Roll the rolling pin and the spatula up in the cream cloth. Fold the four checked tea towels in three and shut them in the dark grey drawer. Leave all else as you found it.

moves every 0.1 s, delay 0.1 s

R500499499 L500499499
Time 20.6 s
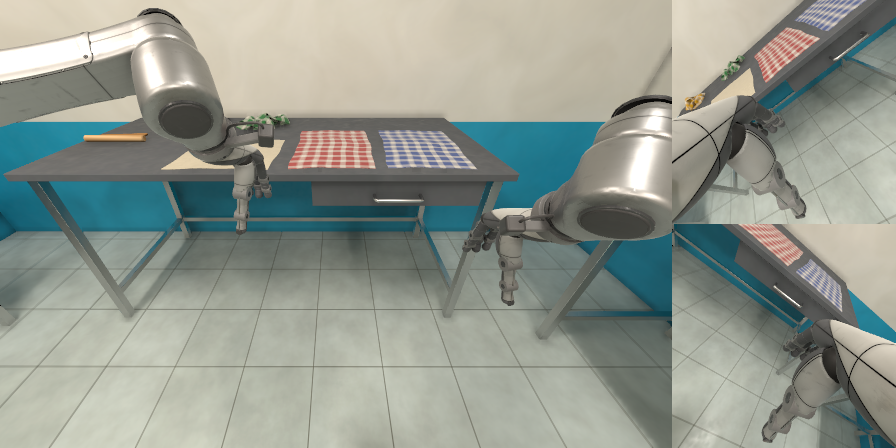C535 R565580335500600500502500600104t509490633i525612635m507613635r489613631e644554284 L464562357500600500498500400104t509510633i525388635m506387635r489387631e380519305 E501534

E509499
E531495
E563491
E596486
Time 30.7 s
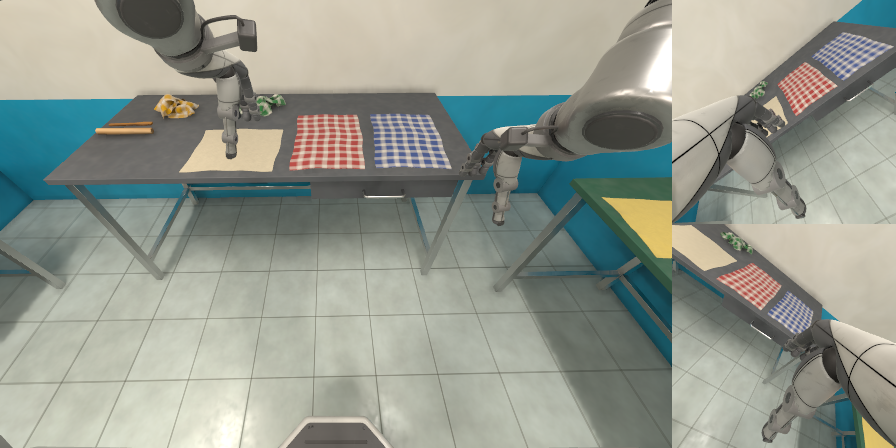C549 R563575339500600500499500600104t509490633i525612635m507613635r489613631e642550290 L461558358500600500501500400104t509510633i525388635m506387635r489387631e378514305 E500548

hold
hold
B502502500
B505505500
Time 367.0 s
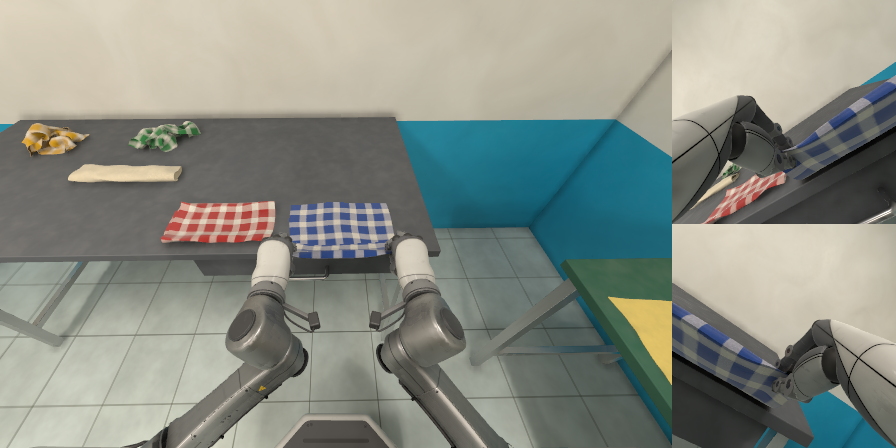C548 R534624345499575566499434575000t517541635i527555636m506557636r489552632e583644233 L473624344499575566502566425000t517459635i526445636m508442637r489448632e416643241 E500548

R500484516488500499500t503524491 L500484516488500500500t503474490e514497544
R500486518488500499500t503524491 L500486518488500500500t503474490e514495546
R499487523487500500500t503524491 L499487523487500500500t503474490e517492549
R499489527485500500500t503524491 L499489527485500500500t503474490e519488551
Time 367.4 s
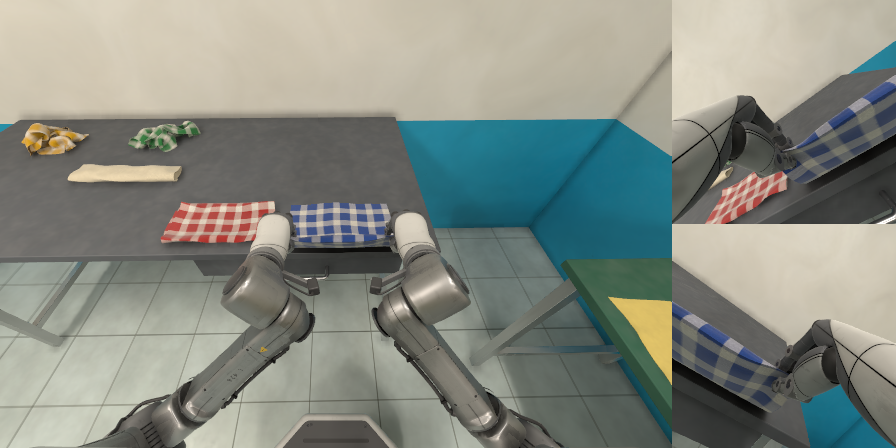C548 R534619352499586552498448586000t517541635i527555636m506558636r489552632e579644254 L473619351499586552502552414000t517459635i526445636m508442637r489448632e422642258 E500548

R500491528484501499500t503524491 L500491528484500500500t503474490e518484551
R500492525485501499500t503524491e495480553 L500493524485499500500t503474490e509481547
R500494514491500500500t503524491e503485533 L500495513491499500500t503474490i496515494
Rt503524491 L499496503t503474490
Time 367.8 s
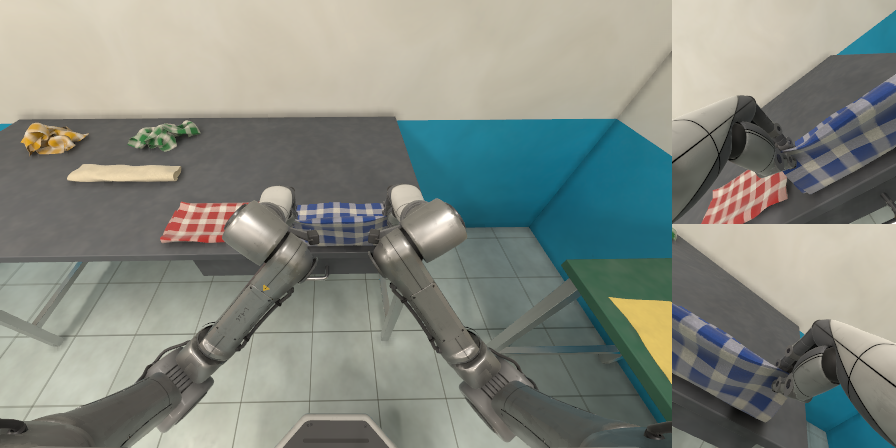C549 R533616362500595531498469595000t517541635i527555636m506558636r489552632e574637277 L473616361499595531502531405000t517459635i526445636m508442637r489448632e428636279 E500548

Rt503524491 L500497498500500500500t503474490
Rt503524490 Lt503474490
Rt503524490 Lt503474490
Rt503524490 Lt503474490
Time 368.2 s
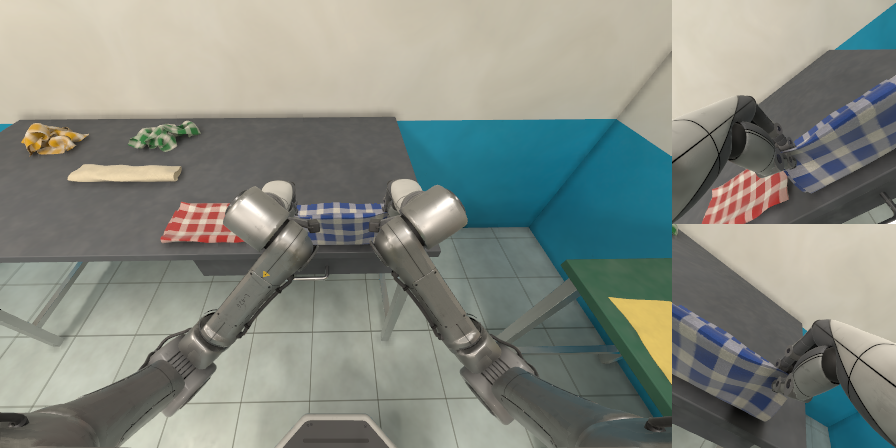C548 R533615363499596528498472596000t517541635i527555636m506558637r489552632e575636280 L473615362499596528502528404000t517459635i526445636m508442637r489448632e428635282 E500548

Rt503524491 Lt503474490
Rt503524491 Lt503474490
Rt503524491 Lt503474490
Rt503524491 Lt503474490
Rt503524491 Lt503474490
Rt503524491 Lt503474490
R500499505497500500500t503524490 L499499505497501500500t503474490
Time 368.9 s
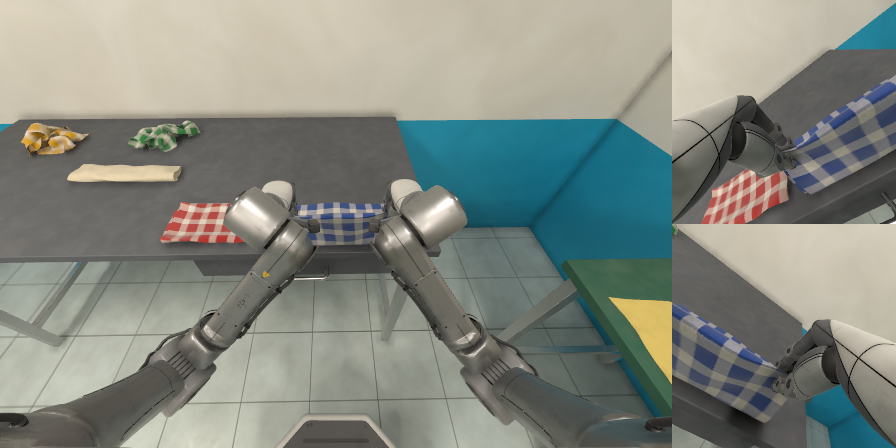C549 R533615363499596528498472596000t517541635i527555636m506558637r489552632e575636280 L473615362499596528502528404000t517459635i526445636m508442637r489448632e428635282 E500548

R500499516492500500500t503524490 L499499516492501500500t503474490e501488523
R499499525488500500500t503524491e497481536 L500499526488500500500t503474490e496478536
R499499531487500500500t503524491e505474541 L499498531487500500500t503474490e497475538
R500499531487500500500t503524491e503473538 L499499531488500500500t503474490e504477533
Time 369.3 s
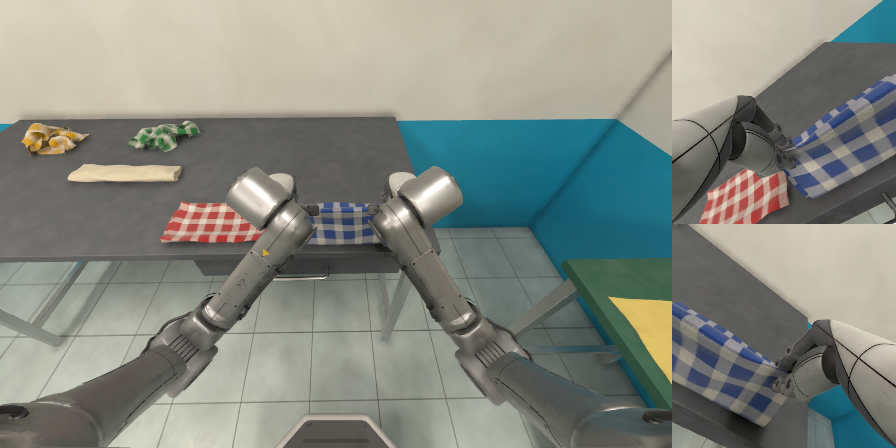C548 R533615369499598518498482598000t517541635i527555636m506558637r489552632e573632288 L473615369499598518502518402000t517459635i526445636m508442637r489448632e428630291 E500548

R501502528488500499500t503524490 L500503529488500500500t503474490
R500506526488500500500t503524490 L500507527488500500500t503474490
R499511526488500500500t503524490 L499511525488500499500t503474490
R499515524489500500500t503524491 L500514523489500499500t503474490e504483518
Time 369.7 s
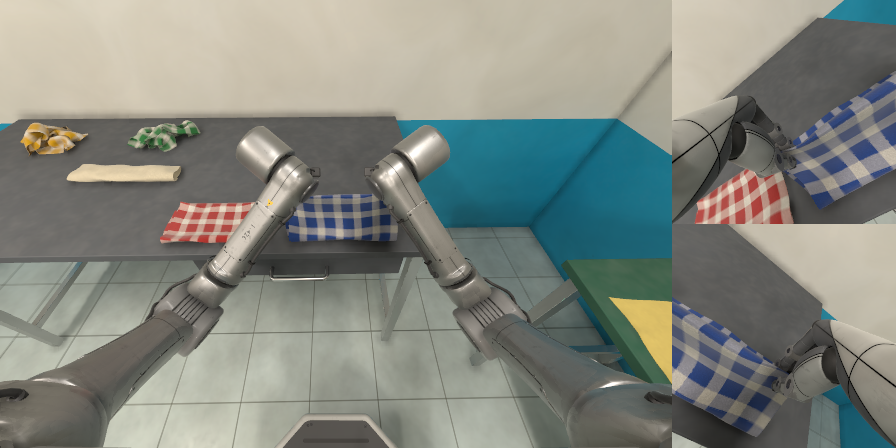C549 R533617381500600498498502600000t517541635i527555636m506558637r489552632e572622302 L473617381499600498502498400000t517459635i526445636m508442637r489448632e431621303 E500548

R500517521490500500500t503524491 L500516521490500500500t503474490e496482518
R500518518490500500500t503524491 L499518518490500500500t503474490e496482516
R500519516490500500500t503524490 L499520516490499500500t503474490e502485513
R500520514491500500500t503524490e497487512 L499521514491499500500t503474490
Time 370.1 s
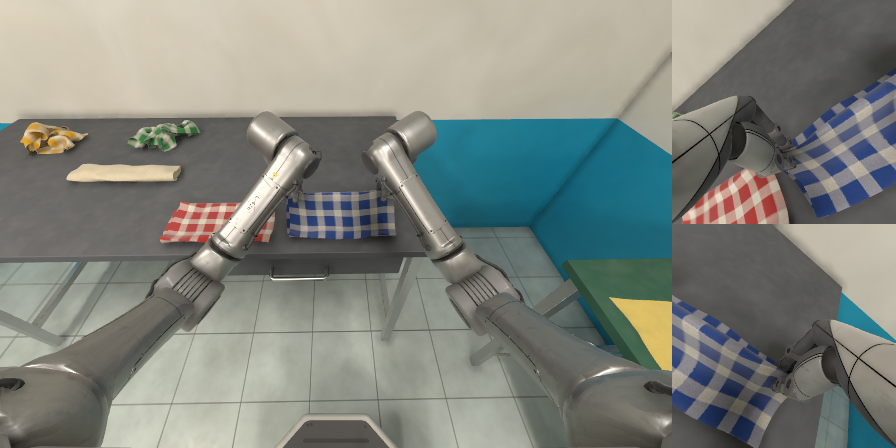C549 R533625390500598481498519598000t517541635i527555636m506558637r489552632e569615309 L472624389500598481501481402000t517459635i526445636m508442637r489448632e431613310 E500548

R500523512492500500500t503524490e504487512 L500523512492500500500t503474490
R500523510493500500500t503524491e504487511 L500523510493500500500t503474490
R501520508493500500500t503524491 L500520508494500499500t503474490
R500513504495500500500t503524491 L500515504495500499500t503474490
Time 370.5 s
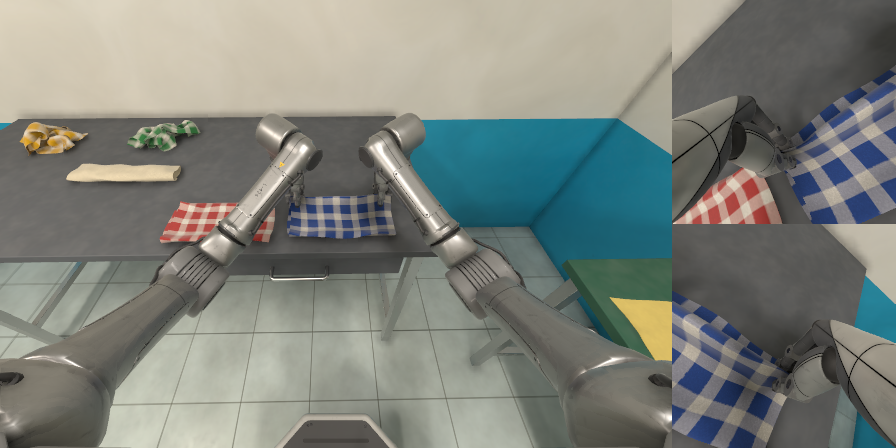C549 R532634396500594467498533594000t517542635i527555636m506558637r489552632e569609314 L472634395500595467502467406000t517459635i526445636m508442637r489448632e434609314 E500548

R500506501t503524490 Lt503474490
R500500499t503523490 Lt503474490
Rt503523490 L499499499t503474490
Rt503524491 Lt503474490
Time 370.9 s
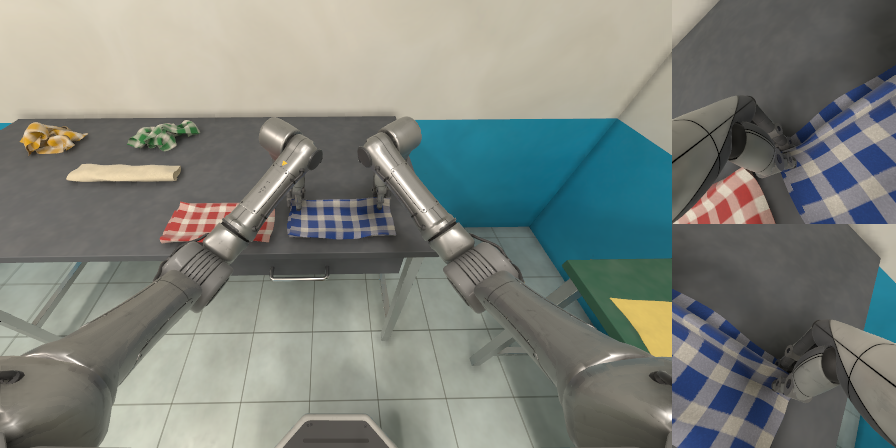C549 R533638397501593463498537593000t517541635i527555636m506558637r489552632e568608315 L472638396501593463502463407000t517459635i526445636m508442637r489448632e435608315 E500548

Rt503524491 Lt503474490
Rt503524491 L500499499t503474490
Rt503524491 Lt503474490
Rt502521492i495488495m500492496r500501499 Lt503476491i496513495m498510495r500499500
Rt501512495i497496497m500497497r500505500 Lt501486495i497505498m499504497r500495500
R500499500t500501499i498504500m500503499r500509500 L500499499t500498498i499496499m499498498r500491500
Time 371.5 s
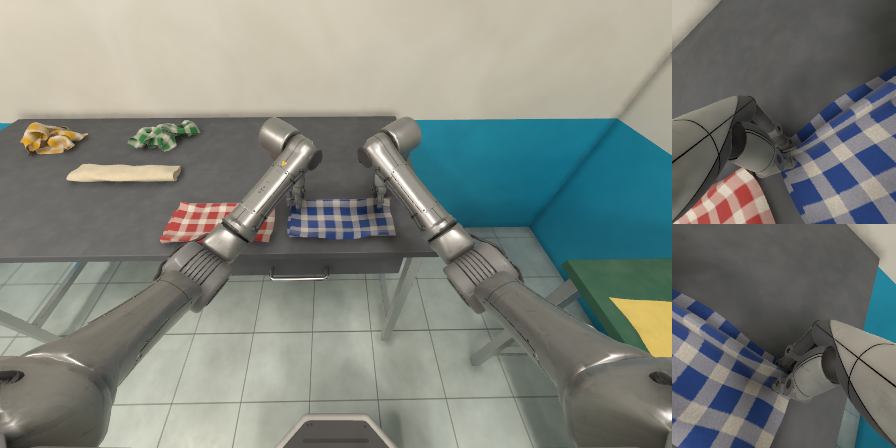C549 R533638397501593463498537593000t517541635i527556636m506558636r489552632e568608315 L472638396501593463502463407000t517459635i526445636m507442637r489448632e435608315 E500548

Rt500497500i499506499m500504499r500509500 Lt500502499i500490501m500495498r500491500
Rt499496500m500504499r500506500 Li500489500r500494500
Rr500503500 Li499495499m500497500r500497500
Rm500501500 Li499501499m500499500
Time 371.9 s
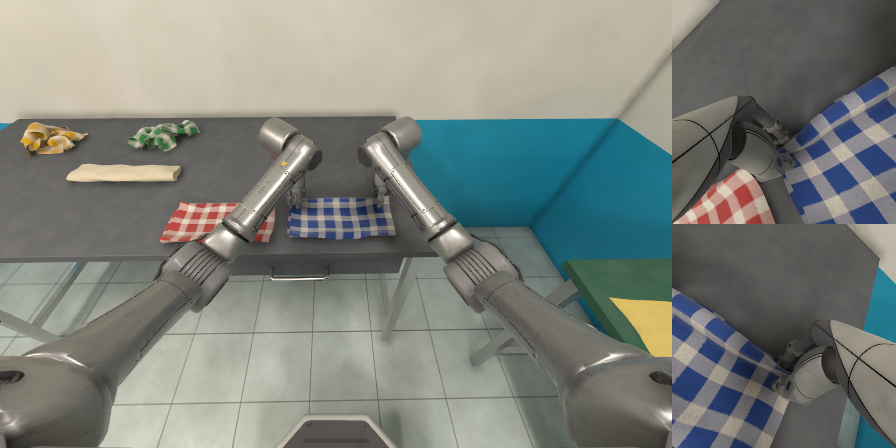C549 R533638397501593463498537593006t517540634i525562635m506562635r489562631e568608315 L472638396501593463502463407007t517461634i526436636m507438635r489438632e435608315 E500548

hold
Rt499497500i500503500m500503500r500504500 Lt499504500i500498500m500497500r500496500
R500498499m500503500
L500498500
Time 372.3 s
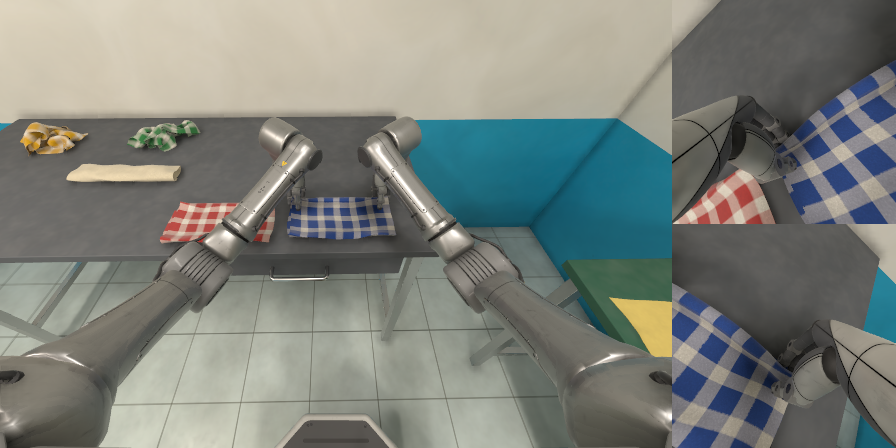C549 R533638397501593463498537593011t516537634i525564635m506564635r489565631e568608315 L472638396501593463502463407012t516463634i525435635m507436635r489435632e435608315 E500548

Ri500501500
Rt499497500i500503500m500503500r500503500 Lt500503500i500497500m500497500r500497500
R500498500i500503500 L500498499
R500497501t499497500i500503500m500503500r500503500 L500497500m500497500
